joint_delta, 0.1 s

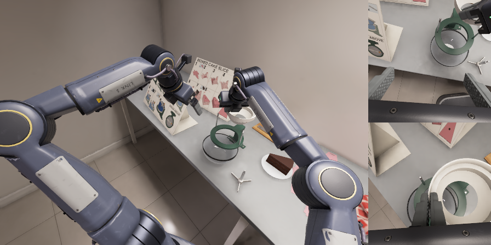R joints -28 75 66 32 98 -79 17, 609 224 290, 39 31 -87, 61 -79 0, 3. L joints 96 21 111 95 139 -68 4, 460 331 358, 49 -8 -87, -17 -98 0, 110. Torso joints 583. Base. Head 35 42. Camera 42 50 723, 61 43 -67, 57 -82 0

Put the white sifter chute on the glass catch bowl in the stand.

R492505488539488508543497 L501501501500500500500500 B500500500
